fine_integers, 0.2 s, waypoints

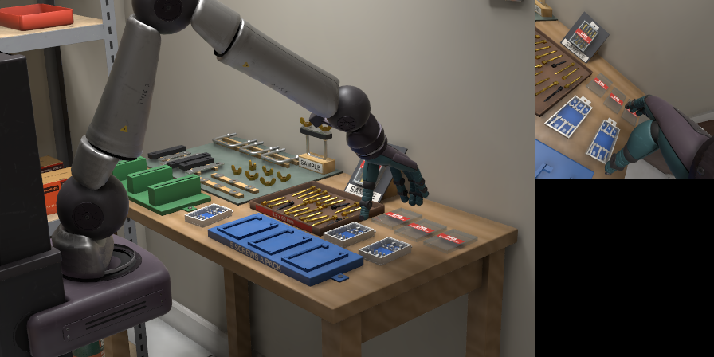R 550 -191 95, 0 0 -100, 100 2 0, 96, tips 15 -12 123, 21 106 124, 4 106 125, -13 107 122, -28 104 102. Base. Camera -537 -1192 653, 60 74 -32, 77 -64 -4
55018,-19130,9538,22027,22371,-61,9600,1495,-1204,12306,2111,10565,12424,395,10633,12532,-1255,10668,12163,-2815,10436,10223,0,0,0

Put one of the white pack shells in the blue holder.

54960,-19125,6863,22023,22371,-58,9600,1492,-1200,12307,2113,10562,12425,393,10631,12533,-1256,10666,12164,-2816,10434,10224,-15,21,0
